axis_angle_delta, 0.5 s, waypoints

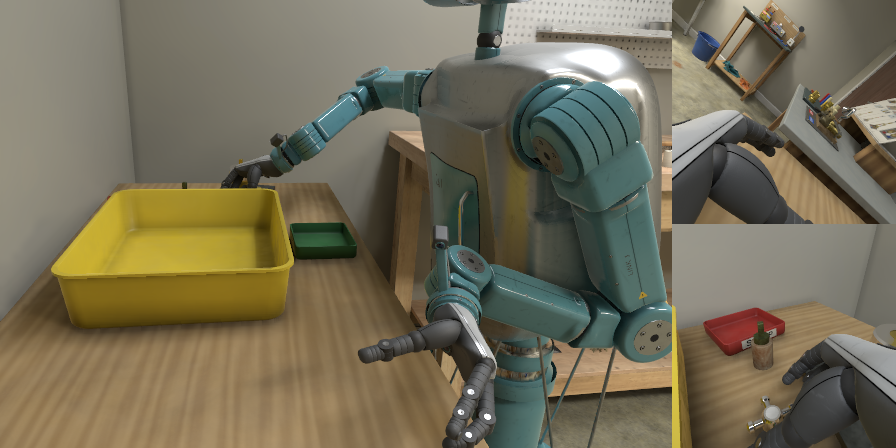R 535 -373 38, 49 41 -77, 64 -77 0, 50, tips 16 1 126, 15 89 125, 7 43 74. L 362 399 78, 88 46 -13, 47 -87 17, 96, tips 15 12 123, 21 -106 124, 4 -106 125. Base. Camera 522 797 390, -19 -93 -33, -98 18 4

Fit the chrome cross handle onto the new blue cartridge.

right position: 0.3 0.3 -1.9; rotation: 0.77 -0.63 -0.08 0.1; gripper: 3.0; thumb: 0.0 1.5 -0.2; index: 0.0 -1.5 0.0; middle: 0.0 0.0 0.0
left position: 0.0 0.0 0.0
base: 0.0 0.0 0.0
